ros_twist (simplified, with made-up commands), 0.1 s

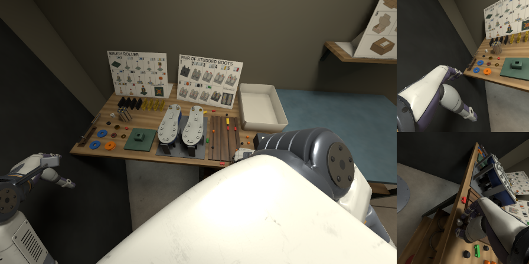R 181 -381 10, 10 -15 -98, 80 60 -1, 15, tips 15 25 124, 15 68 125, 6 44 74, -10 40 66, -22 39 60. L 497 197 253, 18 -9 -98, -98 -8 -18, 96, tips 15 12 123, 21 -106 124, 4 -106 125, -13 -107 122, -28 -104 102. Base. Head -40 54. Camera 106 -47 673, 45 -37 -81, -64 -77 0

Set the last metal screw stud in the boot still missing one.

right_twist: {linear: {x: 0.000, y: 0.000, z: 0.000}, angular: {x: 0.00, y: 0.00, z: 0.00}}
right_gripper: {position: 0.016}
right_thumb: {thumb_x: 0.000, thumb_y: 0.000, thumb_z: 0.000}
right_index: {index_x: 0.000, index_y: 0.000, index_z: 0.000}
right_middle: {middle_x: 0.000, middle_y: 0.000, middle_z: 0.000}
right_ring: {ring_x: 0.000, ring_y: 0.000, ring_z: 0.000}
right_little: {little_x: 0.000, little_y: 0.000, little_z: 0.000}
left_twist: {linear: {x: 0.000, y: 0.000, z: 0.000}, angular: {x: 0.00, y: 0.00, z: 0.00}}
left_gripper: {position: 0.096}
left_thumb: {thumb_x: 0.000, thumb_y: 0.000, thumb_z: 0.000}
left_index: {index_x: 0.000, index_y: 0.000, index_z: 0.000}
left_middle: {middle_x: 0.000, middle_y: 0.000, middle_z: 0.000}
left_ring: {ring_x: 0.000, ring_y: 0.000, ring_z: 0.000}
left_little: {little_x: 0.000, little_y: 0.000, little_z: 0.000}
cmd_vel: {linear: {x: 0.000, y: 0.000}, angular: {z: 0.00}}
head: {pan: 0.00, tilt: 0.00}
